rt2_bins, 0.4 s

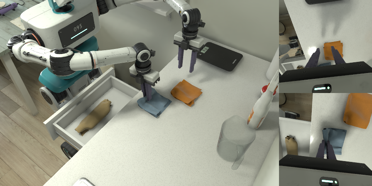R 534 31 942, 9 3 -100, 99 4 9, 9. L 597 250 1007, 7 -8 -99, 100 4 7, 50. Base. Camera 1031 -591 1837, -45 51 -74, 77 64 -3

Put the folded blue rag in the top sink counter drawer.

0 125 127 152 132 123 128 239 128 128 128 128 128 128 154 128 128 128
